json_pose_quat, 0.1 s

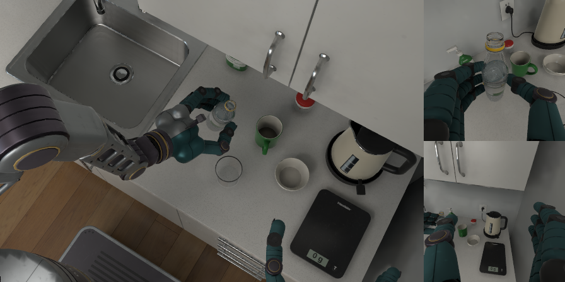R 496 -548 1338, 100 6 -7, 7 -99 11, 202, tips 0 -119 232, 37 116 235, 0 116 235, -37 116 235. L 755 -141 1061, 82 -27 -51, -44 -86 -24, 54, tips 0 44 231, 37 -33 234, 0 -38 234, -37 -39 235. Camera 282 -402 2330, 29 18 -94, 52 -86 0
{"right": {"position": [0.496, -0.548, 1.338], "rotation": [0.017, 0.728, 0.064, 0.682], "gripper": 0.202, "thumb": [0.000, -0.119, 0.232], "index": [0.037, 0.116, 0.235], "middle": [0.000, 0.116, 0.235], "ring": [-0.037, 0.116, 0.235]}, "left": {"position": [0.755, -0.141, 1.061], "rotation": [0.009, 0.829, -0.260, 0.496], "gripper": 0.054, "thumb": [0.000, 0.044, 0.231], "index": [0.037, -0.033, 0.234], "middle": [0.000, -0.038, 0.234], "ring": [-0.037, -0.039, 0.235]}}

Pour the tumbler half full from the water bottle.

{"right": {"rotation": [0.018, 0.729, 0.064, 0.681]}, "left": {"position": [0.707, -0.127, 1.059], "rotation": [-0.060, 0.828, -0.301, 0.470], "gripper": 0.039, "thumb": [0.000, 0.026, 0.226], "index": [0.037, -0.024, 0.231], "middle": [0.000, -0.028, 0.232], "ring": [-0.037, -0.028, 0.232]}}
